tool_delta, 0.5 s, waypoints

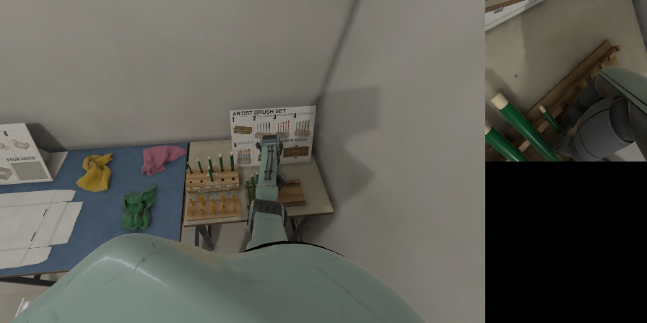R 117 887 468, -42 78 -46, 85 51 9, 0, tips 19 44 149, 22 66 150, 8 52 83, -13 49 74. Base. Head 40 54. Camera 1677, 0 81 58, 100 0 0

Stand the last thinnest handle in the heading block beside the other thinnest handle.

R489482478496515494500t501510497i501492497m500500495r500501495 B500500500 E499500
